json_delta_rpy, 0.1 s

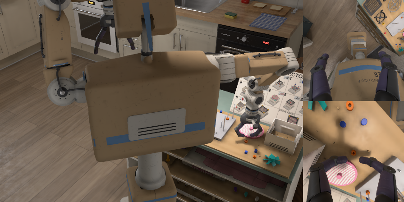R 190 -534 42, -1 0 -100, 21 98 0, 26, tips 0 -22 130, 0 21 130. L 275 71 558, 0 0 -100, 0 -100 0, 126, tips 0 75 146, 0 -74 147. Base. Camera -966 200 1148, 81 -18 -56, -23 -97 -2

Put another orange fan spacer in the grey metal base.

{"right": {"position": {"x": -0.1, "y": -0.1, "z": -0.7}}, "left": {"position": {"x": -0.3, "y": 0.2, "z": 0.1}}}
